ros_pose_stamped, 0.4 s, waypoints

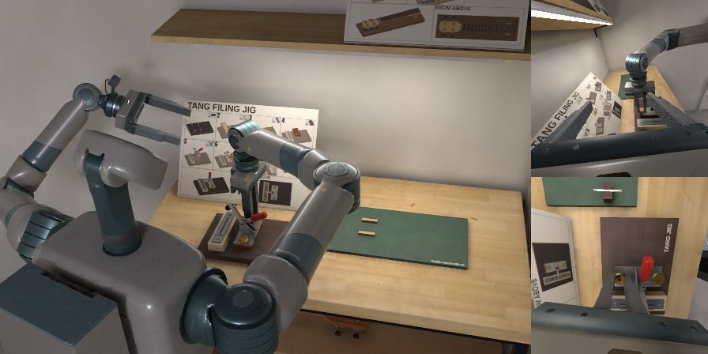R 617 123 59, 0 0 -100, -99 -15 0, 22. L 609 326 304, 42 -84 -34, -90 -42 -8, 128. Base. Camera -518 -696 1114, 69 47 -55, 53 -85 -6
right_pose: {position: {x: 0.6170, y: 0.1232, z: 0.0587}, orientation: {x: -0.758, y: 0.652, z: 0.001, w: 0.000}}
right_gripper: {position: 0.0224}
left_pose: {position: {x: 0.6091, y: 0.3262, z: 0.3037}, orientation: {x: 0.678, y: -0.457, z: 0.502, w: 0.281}}
left_gripper: {position: 0.1280}
base: {forward: 0.0000, left: 0.0000, turn_left: 0.000}

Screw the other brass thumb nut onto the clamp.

right_pose: {position: {x: 0.6184, y: 0.1220, z: 0.0576}, orientation: {x: -0.801, y: 0.599, z: 0.001, w: 0.000}}
right_gripper: {position: 0.0374}
left_pose: {position: {x: 0.6090, y: 0.3260, z: 0.3038}, orientation: {x: 0.678, y: -0.457, z: 0.503, w: 0.280}}
base: {forward: -0.0001, left: 0.0000, turn_left: 0.000}
